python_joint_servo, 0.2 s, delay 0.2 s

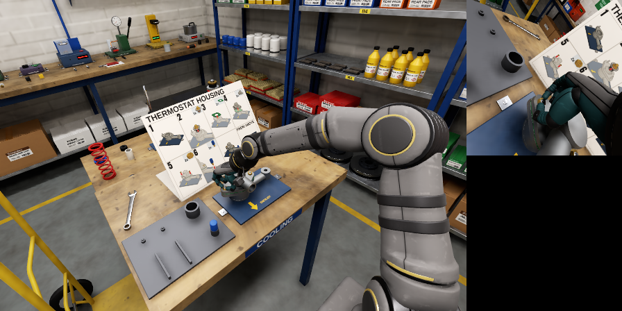R joints 50 32 48 103 -14 22 -20, 556 -37 56, 0 0 -100, 96 30 0, 3, tips 15 28 91, 15 51 92, 6 37 62. Torso joints 512. Base. Camera 96 263 583, 65 -48 -59, -63 -78 -6
arm.servo_j([0.881, 0.564, 0.838, 1.791, -0.239, 0.377, -0.353])
arm.gripper.move(0.003)
arm.move_thumb(0.015, 0.028, 0.091)
arm.move_index(0.015, 0.051, 0.092)
arm.move_middle(0.006, 0.037, 0.062)
torso.move(0.512)
base.move(0.000, 0.000, 0.000)

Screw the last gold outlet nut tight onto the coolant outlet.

arm.servo_j([0.522, 0.411, 0.460, 1.853, -0.310, 0.294, 0.124])
arm.gripper.move(0.000)
arm.move_thumb(0.018, 0.046, 0.079)
arm.move_index(0.019, 0.033, 0.080)
arm.move_middle(0.006, 0.037, 0.059)
base.move(0.000, 0.000, -0.001)
